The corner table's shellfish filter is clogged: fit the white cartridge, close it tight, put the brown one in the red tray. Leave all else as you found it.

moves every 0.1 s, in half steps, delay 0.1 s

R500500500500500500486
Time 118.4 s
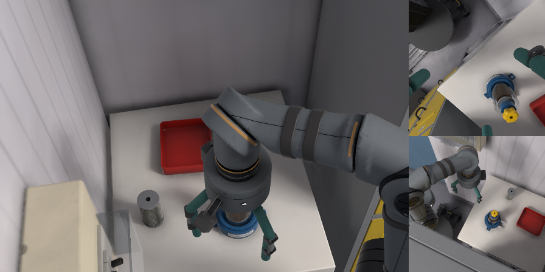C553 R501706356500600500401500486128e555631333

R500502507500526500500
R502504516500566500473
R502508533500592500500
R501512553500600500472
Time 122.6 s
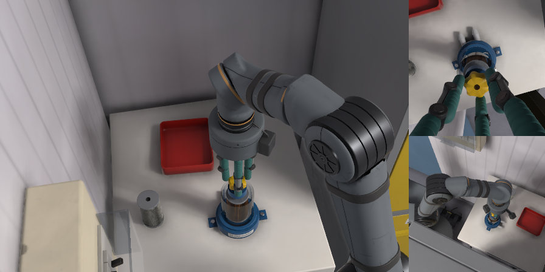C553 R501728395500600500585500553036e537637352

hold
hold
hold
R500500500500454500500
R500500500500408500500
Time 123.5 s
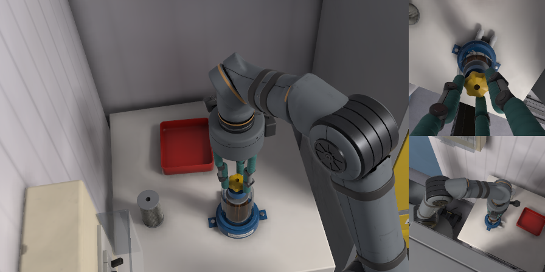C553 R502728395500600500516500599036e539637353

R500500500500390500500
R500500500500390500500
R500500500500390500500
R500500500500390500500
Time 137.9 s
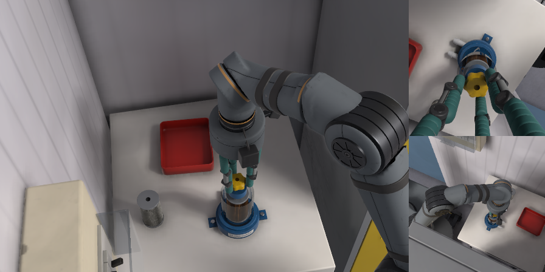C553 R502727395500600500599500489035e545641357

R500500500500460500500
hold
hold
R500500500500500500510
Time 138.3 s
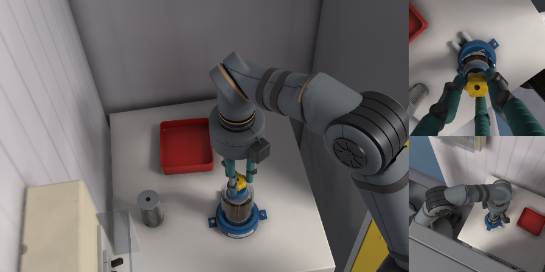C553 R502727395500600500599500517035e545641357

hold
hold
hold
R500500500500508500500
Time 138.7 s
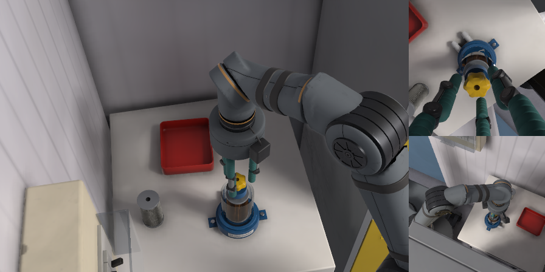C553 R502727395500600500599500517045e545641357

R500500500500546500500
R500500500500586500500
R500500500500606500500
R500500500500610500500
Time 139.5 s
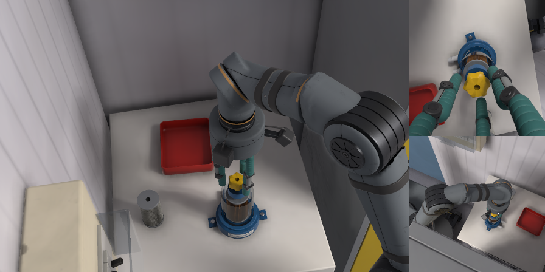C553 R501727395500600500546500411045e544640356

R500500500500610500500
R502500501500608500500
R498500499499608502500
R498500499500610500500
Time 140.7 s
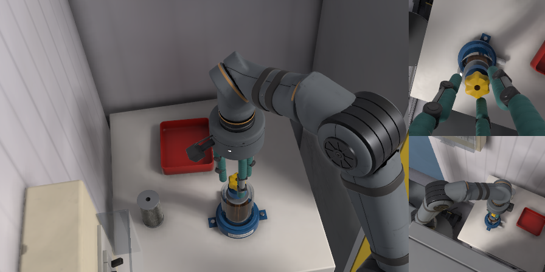C553 R502727395500600499409500540045e542638355

R500500500500610500500
R500500500500608500500
R500500500501608498500
R498500499501602498460
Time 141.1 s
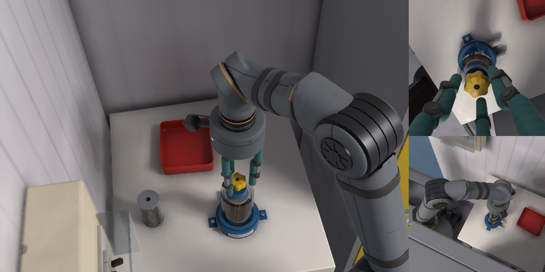C553 R502727395500600500467500594045e541637354

R498500499500562500460
R500500500500518500460
R502500501500496500460
R501500498500484500500
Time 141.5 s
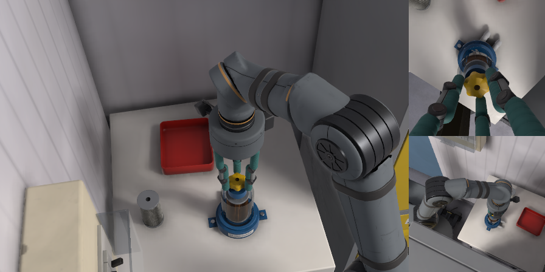C553 R502727395500600500504500600037e539637353

R500500500500450500500
R500500500500412500500
R500500500500394500500
R500500500500392500500
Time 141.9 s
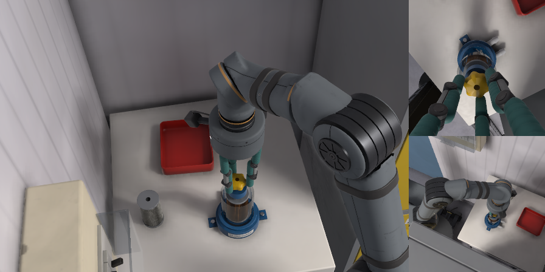C553 R502727395500600500459500591036e540637353

R500500500500392500500
R500500500500392500500
R500500500500392500500
R500500500500390500500
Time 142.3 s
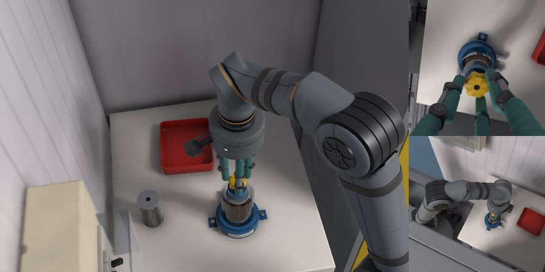C553 R502727395500600500405500533036e542638354

R500500500500392500500
R500500500500392500500
R500500500500392500500
R500500500500392500500
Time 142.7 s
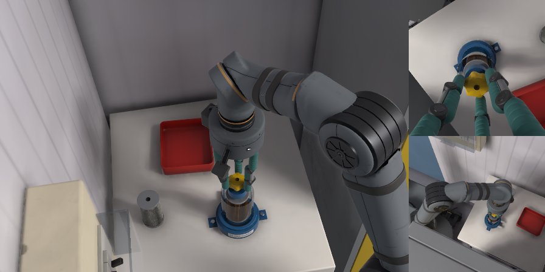C553 R502727395500600500411500454036e543638355

R500500500500390500500
R500500500500390500500
R500500500500392500500
R500500500500392500500
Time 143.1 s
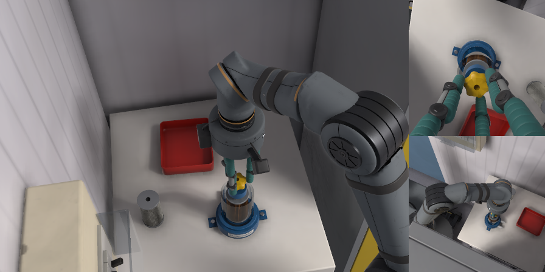C553 R502727395500600500473500404036e544639356

R500500500500392500500
R500500500500390500500
R500500500500392500500
R500500500500392500500
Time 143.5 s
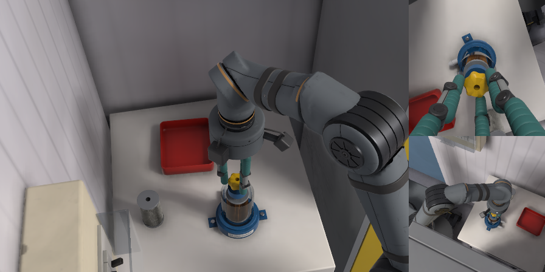C553 R502727395500600500552500414036e544640356

R500500500500390500500
R500500500500392500500
R500500500500392500500
R500500500500398500500
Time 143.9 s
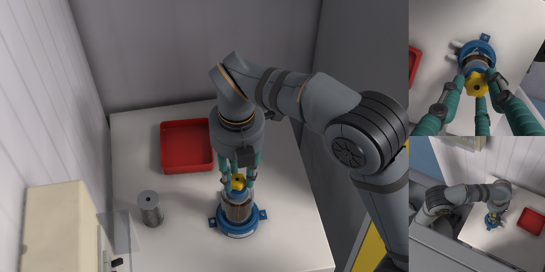C553 R502727395500600500598500479036e545640357

R500500500500436500500
hold
hold
R500500500500500500500
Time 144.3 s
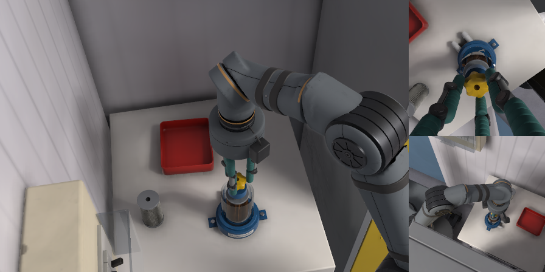C553 R502727395500600500599500517036e545640357

R500500500500500500510
hold
hold
hold
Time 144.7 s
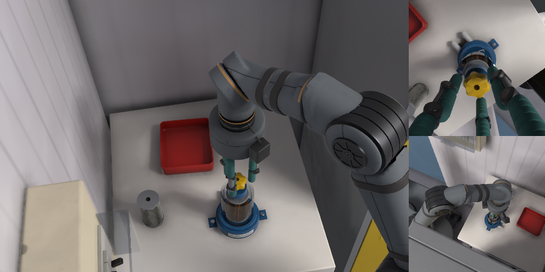C553 R502727395500600500599500517046e545640357

R500500500500506500500
R500500500500546500500
R500500500500588500500
R500500500500606500500
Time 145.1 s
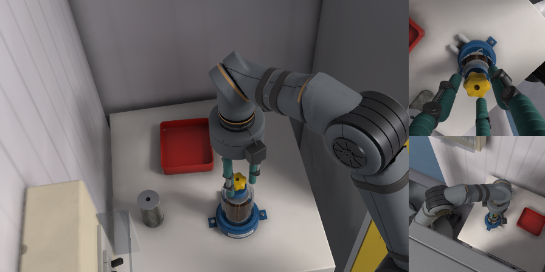C553 R502727395500600500600500494046e545640357

R500500500500610500500e502502501
R500500500500610500500
R502500501500610500500
R500500500500610500500
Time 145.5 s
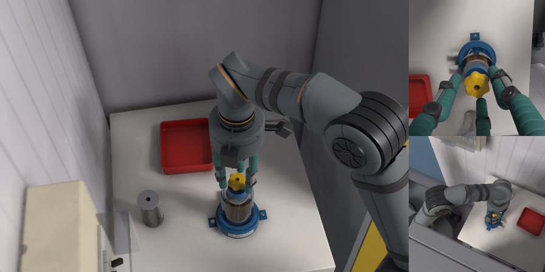C553 R502727395500600500564500423046e545640357

R498500499500610500500
R500500500500610500500
R500500500500610500500
R500500500500610500500
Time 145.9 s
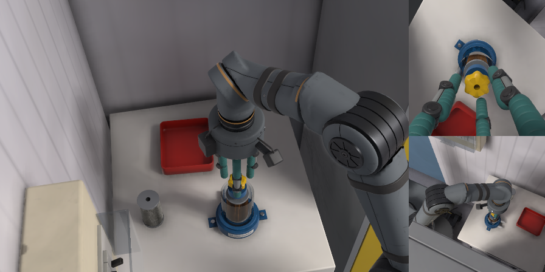C553 R502727395500600500486500401046e544640356

R500500500500610500500
R501500498500610500500
R500500500502610501500
R500500500502610501500
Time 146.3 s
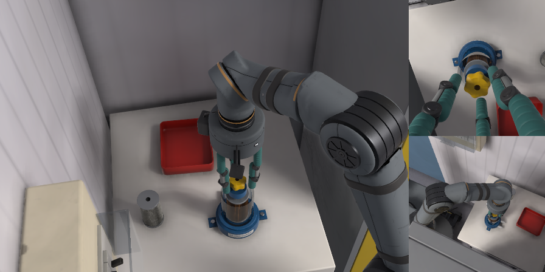C553 R502727395500600500418500443046e543639356

R500500500500610500500
R500500500500610500500
R500500500500610500500
R500500500500610500500
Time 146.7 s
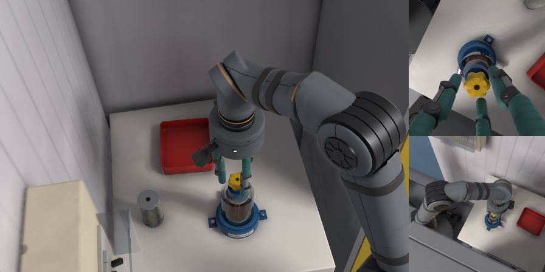C553 R502727395500600500403500522046e542638355

R498500499500610500500e499500497
R500500500500610500500
R500500500500610500500
R500500500500610500500
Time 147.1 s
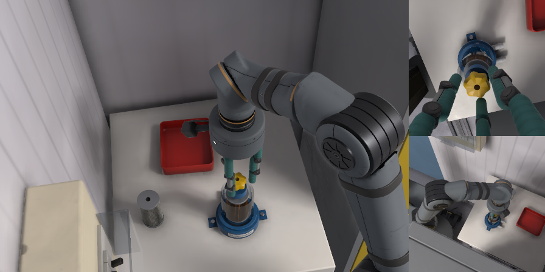C553 R502727395500600500451500587046e541638354

R498500499501602498460
R500500500501562498460
R500500500500518500460
R502500501500496500461
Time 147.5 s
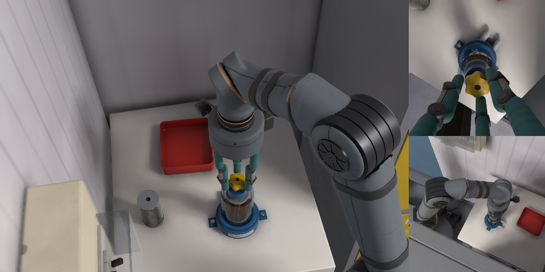C553 R501727395500600500507500600037e540637353

R500500500500484500500
R500500500500450500500
R500500500500414500500
R500498500500398500500
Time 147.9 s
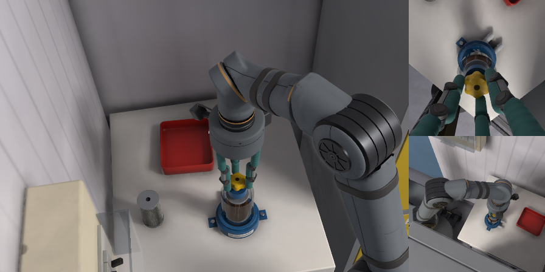C553 R502727395500600500480500598035e540637353

R500498500500396500500
R500498500500394500500
R500498500500392500500
R500498500500392500500
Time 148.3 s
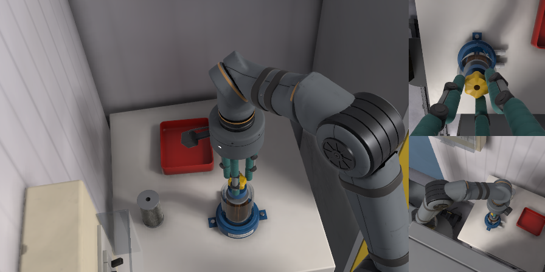C553 R502727395500600500417500555035e542638354

R500498500500394500500
R500498500500396500500
R500498500500394500500
R500498500500394500500
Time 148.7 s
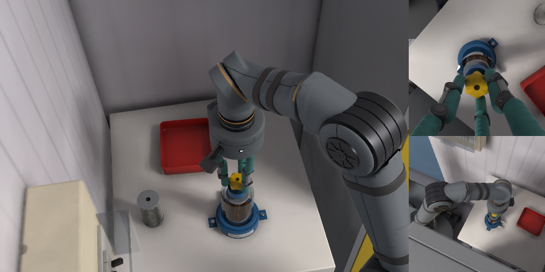C553 R502727395500600500402500479035e543639355

R500498500500394500500
R500498500500394500500
R500498500500394500500
R500498500500394500500
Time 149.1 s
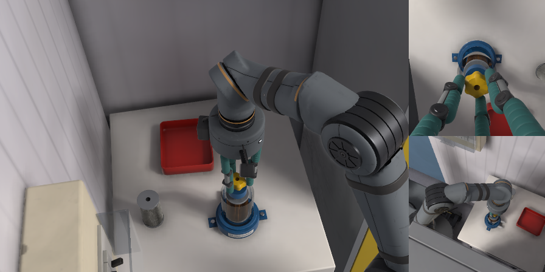C553 R502727395500600500447500415035e544639356

R500498500500394500500
R500498500500392500500
R500498500500394500500
R500498500500394500500
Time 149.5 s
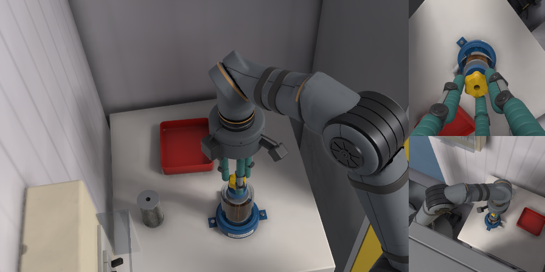C553 R502727395500600500524500403035e544640356

R500498500500394500500
R500498500500394500500
R500498500500394500500
R500498500500394500500
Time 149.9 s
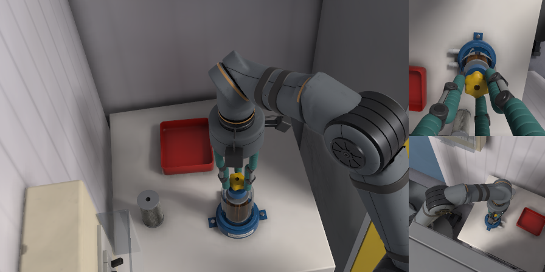C553 R502727395500600500586500449035e545640357

R500498500500400500500
R500494500500424500500
R500492500500450500500
R500494500500476500500
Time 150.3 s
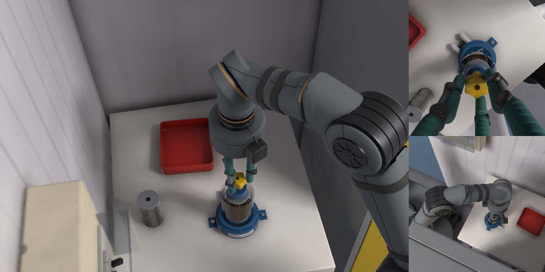C553 R501726395500600500599500511035e545641357

hold
hold
R500500500500500500500
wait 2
R500494500
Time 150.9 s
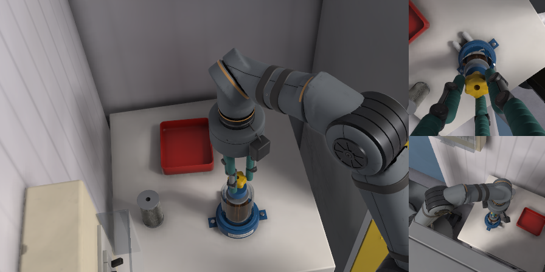C553 R501726395500600500598500518035e545641357

R500486500
R502478501500506500500
R504474501500514500500
R517480504500524500500
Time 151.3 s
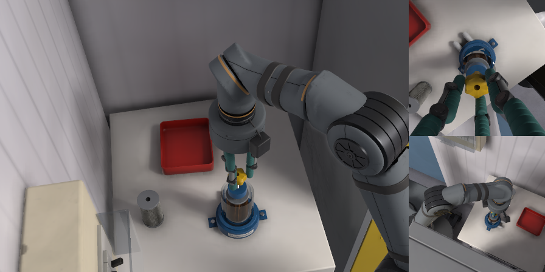C553 R502722395500600500599500514035e546640356

R528490509500532500500
R542504516498536499500
R552516520498538499500
R555528519500538500500
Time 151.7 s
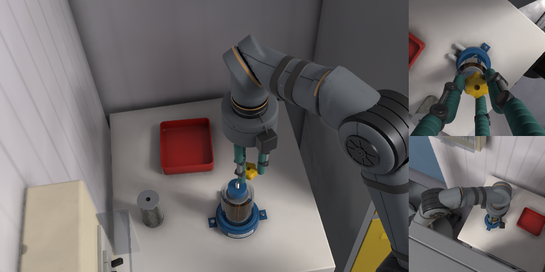C553 R509721397500600500600500490035e549639356

R553534518500536500500
R551538517500536500500
R547544516500538500500
R542550516500538500500
